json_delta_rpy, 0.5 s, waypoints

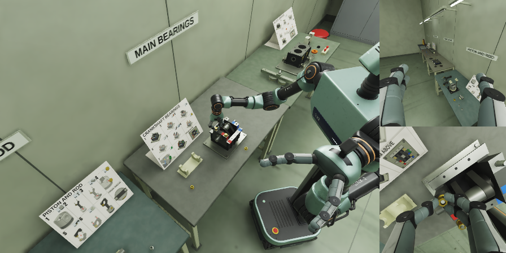R 512 -401 174, 0 0 -100, -99 -14 0, 9, tips 0 -16 146, 12 10 145, -12 10 146. L 557 350 878, 95 25 -17, 25 -97 -6, 126, tips 0 75 145, 12 -74 147, -12 -74 147. Base. Camera 756 507 1315, -5 -64 -77, -99 16 -7

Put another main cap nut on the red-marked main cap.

{"right": {"position": {"x": -1.2, "y": -0.4, "z": -0.4}, "rotation": {"roll": 0.1, "pitch": 0.1, "yaw": 56.0}, "grip": 0.17, "thumb": {"thumb_x": 0.0, "thumb_y": -4.4, "thumb_z": -0.8}, "index": {"index_x": 0.0, "index_y": 8.1, "index_z": 1.0}, "middle": {"middle_x": 0.0, "middle_y": 8.1, "middle_z": 0.4}}, "left": {"position": {"x": -0.5, "y": 0.1, "z": 0.3}, "rotation": {"roll": 0.1, "pitch": 0.0, "yaw": 0.0}}, "base": {"forward": -0.1, "left": 0.0, "turn_left": 0.0}}
